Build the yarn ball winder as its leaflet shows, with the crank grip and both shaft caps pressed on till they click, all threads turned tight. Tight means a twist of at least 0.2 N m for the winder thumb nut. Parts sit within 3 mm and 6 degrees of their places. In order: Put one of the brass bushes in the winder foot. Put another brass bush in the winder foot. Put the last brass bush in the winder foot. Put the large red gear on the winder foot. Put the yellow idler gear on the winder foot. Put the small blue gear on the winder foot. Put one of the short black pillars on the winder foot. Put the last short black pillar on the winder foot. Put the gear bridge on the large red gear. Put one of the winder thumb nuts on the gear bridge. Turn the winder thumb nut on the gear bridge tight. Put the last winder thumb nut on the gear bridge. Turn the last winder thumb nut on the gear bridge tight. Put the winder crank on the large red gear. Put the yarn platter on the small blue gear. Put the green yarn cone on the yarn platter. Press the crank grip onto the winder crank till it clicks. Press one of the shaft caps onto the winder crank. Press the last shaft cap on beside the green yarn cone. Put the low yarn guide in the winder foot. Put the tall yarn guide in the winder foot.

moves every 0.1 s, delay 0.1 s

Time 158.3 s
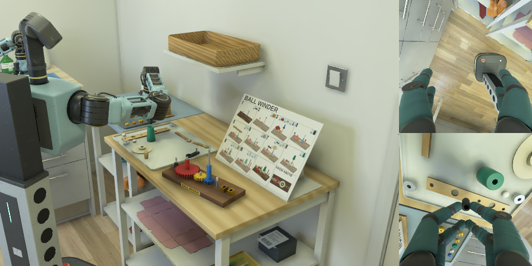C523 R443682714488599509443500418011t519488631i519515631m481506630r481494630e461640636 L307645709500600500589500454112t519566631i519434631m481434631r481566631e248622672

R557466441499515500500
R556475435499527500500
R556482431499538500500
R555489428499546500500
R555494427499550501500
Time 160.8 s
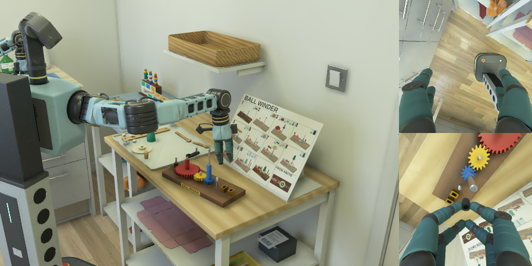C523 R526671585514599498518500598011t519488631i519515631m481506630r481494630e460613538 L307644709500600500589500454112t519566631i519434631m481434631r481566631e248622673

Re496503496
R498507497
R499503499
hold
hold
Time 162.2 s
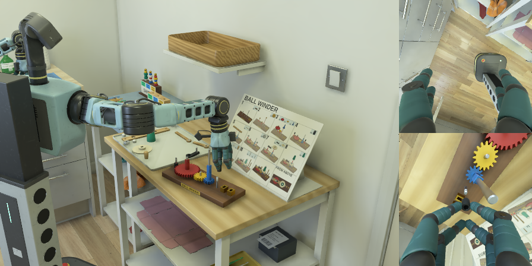C523 R524676582513599496523501597011t519488631i519515631m481506630r481494630e458614536 L307644709500600500589500454112t519566631i519434631m481434631r481566631e248622673

hold
R497505500
R495511501
R494515501
R494516500
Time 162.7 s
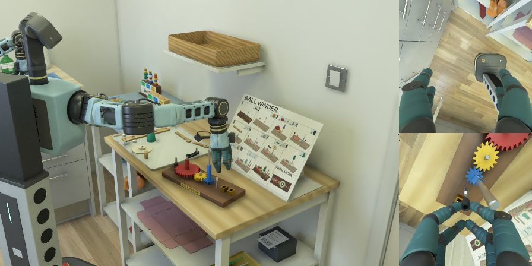C523 R523678582514599496523501597011t519487632i519514631m481506630r481494630e458614536 L307644709500600500589500454112t519566631i519434631m481434631r481566631e248622673

R496514500
R497513500
R499516500
R499519500
R500523499
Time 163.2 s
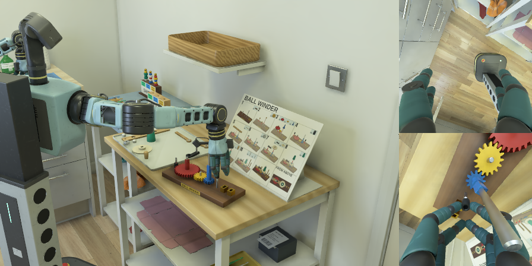C523 R523684583513599496523501597011t519487632i519514631m481506630r481494630e458614536 L307644709500600500589500454112t519566631i519434631m481434631r481566631e248622673

R499525499
R499522499
R499517500
hold
hold
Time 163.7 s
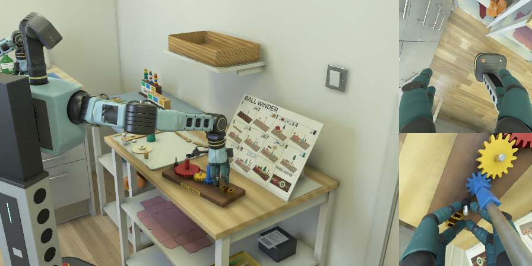C523 R523692582513599496523501597011t519487632i519514631m481506630r481494630e460614538 L307644709500600500589500454112t519566631i519434631m481434631r481566631e248622673

hold
hold
hold
Rt500503499i500495499m500497499r500503499
Rt500501500i500501500m500501500r500501500
Rt500498500i500502500m500502500r500498500
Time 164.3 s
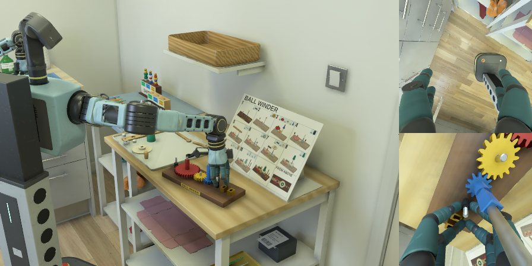C523 R523693583513599496523501597011t519487632i519515631m481506630r481493630e460615538 L307644709500600500589500454112t519566631i519434631m481434631r481566631e248622673

Rt500495500i500504500m500504500r500496500
Rt500493499i500506499m500509500r500490500
Rt500496500i500505500m500509501
Rt500499500i500501500m500508501r500493501
Ri500498500r500496501
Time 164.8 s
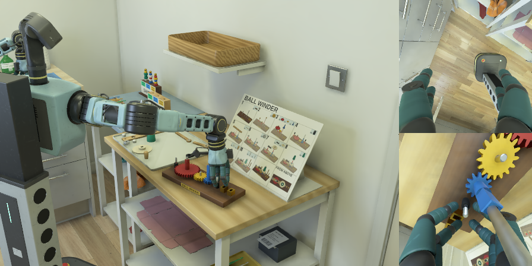C523 R523693583514599496523501597024t519480631i519521631m481515631r481485630e460615538 L307644709500600500589500454112t519566631i519434631m481434631r481566631e248622673

R499495499i500498500
R499488499
R499479499r500499500
R500473499
R500472499
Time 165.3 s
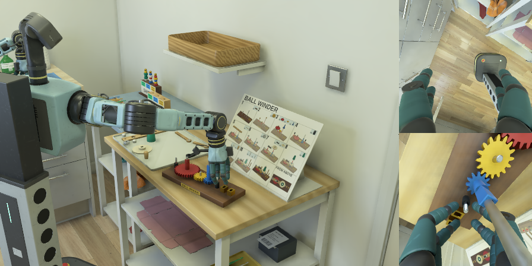C523 R522689583514599496523501597021t519481631i519519631m481518631r481482631e459614537 L307644709500600500589500454112t519566631i519434631m481434631r481566631e248622673

R500476499e495499496
R499483500e497501497
R499490500
hold
hold
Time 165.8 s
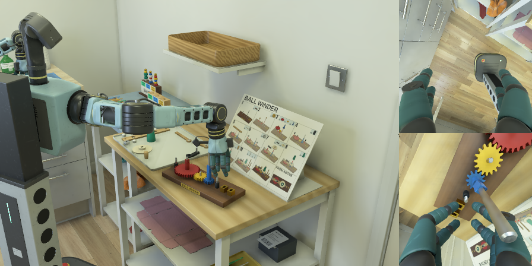C523 R522682583514599496523500597021t519481631i519519631m481518631r481482631e458614536 L307644709500600500589500454112t519566631i519434631m481434631r481566631e248622673

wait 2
Rt500498501i500502501m500503501r500497501
Rt500486503i500514503m500514503r500486503
Rt500470503i500530503m500531503r500469503
Rt500463500i500541500m500541500r500459500
Rt500467496i500535497m500536497r500464497
